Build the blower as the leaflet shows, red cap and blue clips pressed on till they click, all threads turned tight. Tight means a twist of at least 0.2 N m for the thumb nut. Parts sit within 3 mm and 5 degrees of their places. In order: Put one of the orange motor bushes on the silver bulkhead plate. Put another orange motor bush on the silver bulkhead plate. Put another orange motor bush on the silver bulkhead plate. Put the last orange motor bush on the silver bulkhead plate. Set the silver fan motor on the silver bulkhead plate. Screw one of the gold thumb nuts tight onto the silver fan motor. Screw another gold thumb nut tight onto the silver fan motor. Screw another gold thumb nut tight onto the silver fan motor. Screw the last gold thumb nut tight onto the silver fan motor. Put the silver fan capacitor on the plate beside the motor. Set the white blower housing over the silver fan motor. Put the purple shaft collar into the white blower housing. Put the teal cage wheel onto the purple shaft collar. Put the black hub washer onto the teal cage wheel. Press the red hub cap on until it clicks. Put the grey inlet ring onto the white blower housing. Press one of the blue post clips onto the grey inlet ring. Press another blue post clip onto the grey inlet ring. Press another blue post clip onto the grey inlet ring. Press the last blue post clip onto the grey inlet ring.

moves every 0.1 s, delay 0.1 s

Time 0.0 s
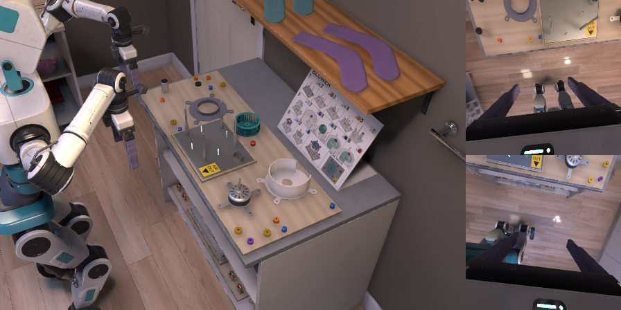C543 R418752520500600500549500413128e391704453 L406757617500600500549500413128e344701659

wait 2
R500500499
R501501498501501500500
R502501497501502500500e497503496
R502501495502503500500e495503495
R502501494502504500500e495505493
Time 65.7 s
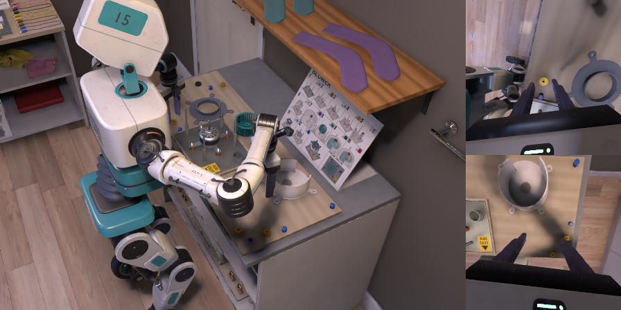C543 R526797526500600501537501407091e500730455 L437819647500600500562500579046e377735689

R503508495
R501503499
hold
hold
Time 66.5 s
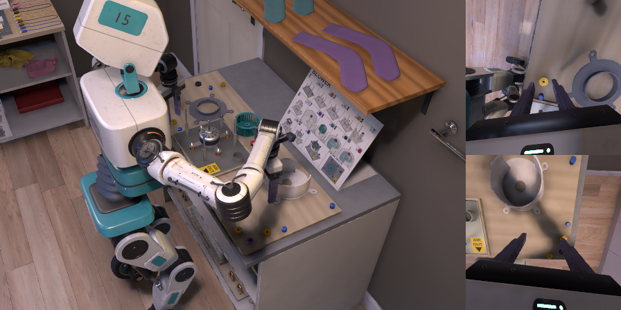C543 R527799525500600500537500407091e500730455 L437821647500600500564500577046e377736690

L500517501500503500500
L500515500
L500510500
L500505500
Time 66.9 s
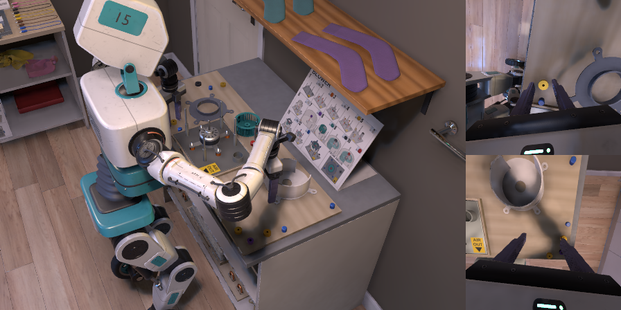C543 R527799525500600500537500407091e500730455 L437827647500600500566500575046e379737690

L500502500
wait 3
L500500500500500500460
L500500500500500500460
L500500500500500500460
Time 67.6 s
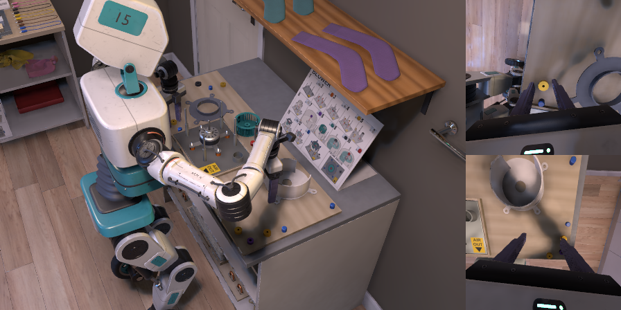C543 R527799525500600500537500407091e500730455 L437828647500600500566500575046e379737690

L500500500500500500460
L500500500500500500474
hold
L500495500
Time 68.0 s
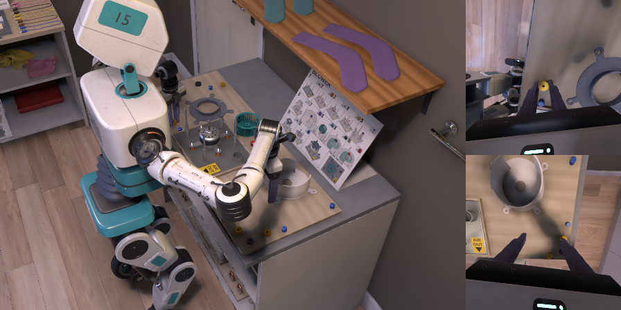C543 R527799525500600500537500407091e500730455 L437828647500600500566500575026e379737690

L500486499500499500500
L503475496500497500500
L506465492500493500500
L508458487500490501500
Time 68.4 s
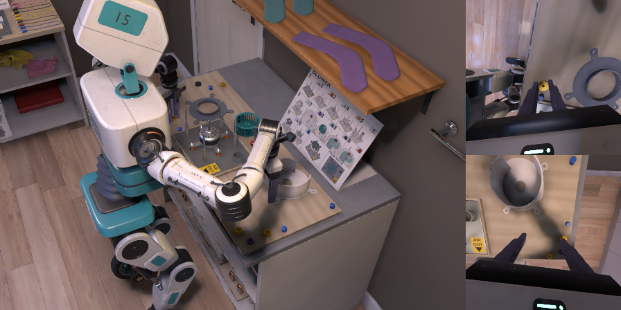C543 R527799525500600500537500407091e500730455 L438817646501600500562499578026e379735690

L510454483500487501500
L511453481500486500500
L510452480499485500500
L509455479499484500500
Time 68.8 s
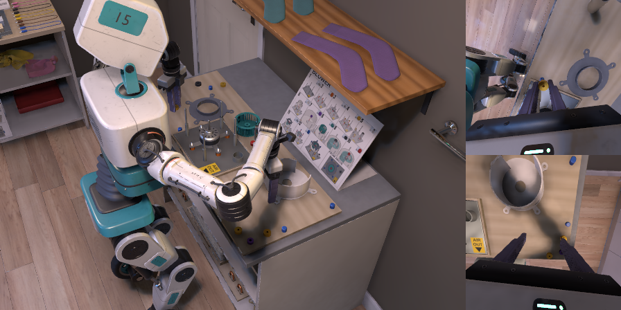C543 R527799525500600500537500407091e500730455 L442797638500600500545499590026e387725688

L511460478499484500500e522470490
L512470477500483501500
L513483476500482500500
L513494476499482500500
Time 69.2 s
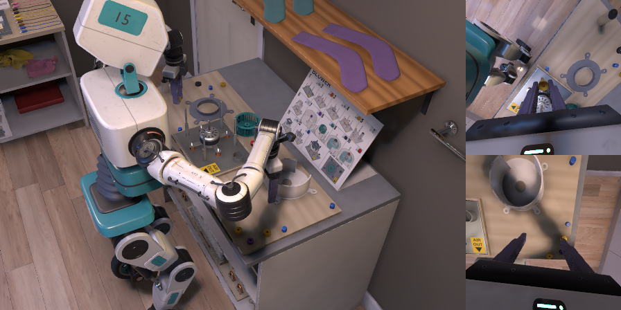C543 R527799525500600500537500407091e500730455 L447784629500600501523499597026e395715685

L513498476499482500500
L513500476499482500500
L513502476500482499500
L512511477500482499500e525488484
